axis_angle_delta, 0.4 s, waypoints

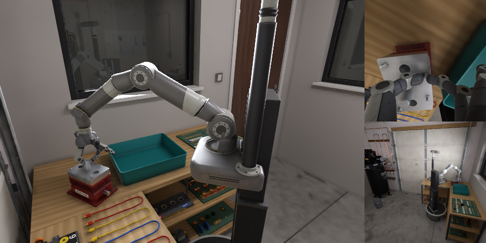R 735 38 152, 0 0 -100, -38 -93 0, 5, tips 0 -16 158, 30 120 161, 0 13 160, -30 121 160. Base. Camera 9 858 753, 24 -90 -35, -97 -25 0

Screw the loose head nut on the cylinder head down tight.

position: -0.1 0.1 0.0; rotation: 0.00 -0.01 -1.00 41.5; gripper: 0.0; thumb: 0.0 0.6 -0.4; index: 0.0 -1.0 0.8; middle: 0.0 -0.8 -0.4; ring: 0.0 -1.0 0.8
base: 0.0 0.0 0.0
